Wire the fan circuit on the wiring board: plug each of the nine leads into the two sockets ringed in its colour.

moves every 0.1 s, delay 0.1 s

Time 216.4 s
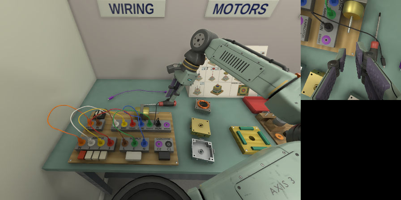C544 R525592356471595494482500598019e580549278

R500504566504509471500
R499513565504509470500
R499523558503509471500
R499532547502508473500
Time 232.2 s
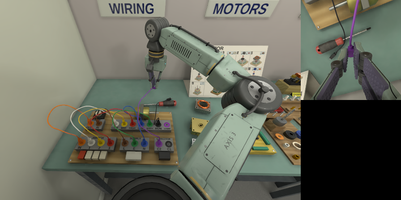C544 R507589370497600496408499540010e564553306

R529502468482522513500e525513475
R530506467482523515500e530526471
R530507466483522516500e530530468
R529508465484523517500
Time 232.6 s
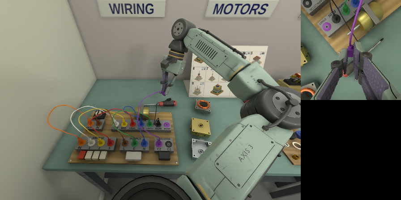C544 R519589357474593474426499568010e574556295

R527509465486522518500
R523514465488522519500
R517521465490522519500
R500527474493517515500
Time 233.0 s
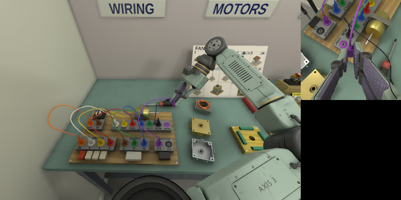C544 R530593342443576470453499588010e586570276

R484531483495511511500e507533468
R475525490498505506500e503519483
R477515492e501510492
R487506496
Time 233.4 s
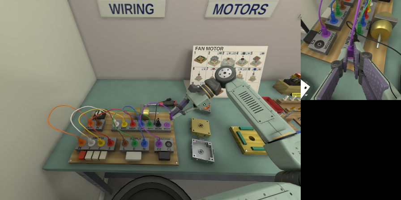C544 R526603334426563477470500595010e590583261

R496501499
hold
hold
hold
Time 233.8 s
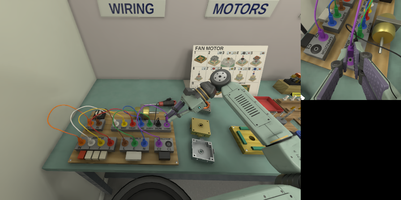C544 R523605333426563477470499595010e590585261

hold
hold
hold
R501505500
R501509500
